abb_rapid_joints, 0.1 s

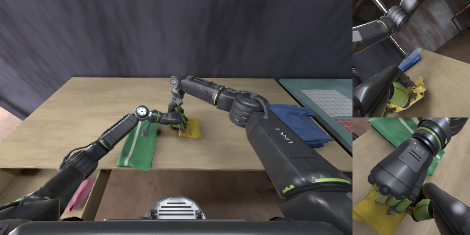R joints 81 3 -89 52 86 -81 -42, 550 -29 850, 0 -54 -84, 0 84 -54, 2, tips 20 38 124, 21 59 127, 3 52 125, -12 47 122, -28 49 109. L joints 41 25 -49 86 103 -56 -65, 458 -33 853, 0 -54 -84, 1 84 -54, 4, tips 13 -31 124, 21 -49 125, 3 -50 127, -13 -48 122, -28 -82 110. Torso joints 392. Base. Head 0 49. Camera 102 1 1358, 66 0 -75, 0 -100 0
T_ROB_R: MoveAbsJ [81.3,3.5,-89.3,51.5,86.2,-81.3,-42.1], vmax, fine, tool0;
T_ROB_R: g_MoveTo 2.3;
T_ROB_R: Set_thumb [19.6,38.2,124.3];
T_ROB_R: Set_index [21.2,58.8,127.2];
T_ROB_R: Set_middle [3.0,52.1,124.6];
T_ROB_R: Set_ring [-12.3,47.3,121.8];
T_ROB_R: Set_little [-27.8,49.0,109.1];
T_ROB_L: MoveAbsJ [40.6,25.1,-48.6,86.2,103.5,-56.3,-64.6], vmax, fine, tool0;
T_ROB_L: g_MoveTo 3.6;
T_ROB_L: Set_thumb [13.4,-30.9,124.1];
T_ROB_L: Set_index [20.9,-49.4,125.3];
T_ROB_L: Set_middle [2.6,-49.7,127.0];
T_ROB_L: Set_ring [-12.7,-48.2,122.0];
T_ROB_L: Set_little [-27.7,-82.4,109.5];
Set_torso [391.5];
Set_base [0.0,0.0,0.0];
Set_head [0.0,48.7];

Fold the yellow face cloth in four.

T_ROB_R: MoveAbsJ [80.0,1.9,-88.0,50.3,86.1,-79.0,-42.1], vmax, fine, tool0;
T_ROB_R: g_MoveTo 0.0;
T_ROB_R: Set_thumb [19.7,71.8,107.3];
T_ROB_R: Set_index [19.5,32.3,116.0];
T_ROB_R: Set_middle [4.2,43.9,120.5];
T_ROB_R: Set_ring [-12.3,47.2,121.8];
T_ROB_R: Set_little [-27.7,49.0,109.1];
T_ROB_L: MoveAbsJ [40.6,27.4,-48.5,86.8,103.1,-57.9,-64.5], vmax, fine, tool0;
T_ROB_L: g_MoveTo 0.0;
T_ROB_L: Set_thumb [18.8,-66.2,108.5];
T_ROB_L: Set_index [18.8,-28.6,115.1];
T_ROB_L: Set_middle [5.0,-37.6,120.3];
T_ROB_L: Set_ring [-12.3,-47.1,122.0];
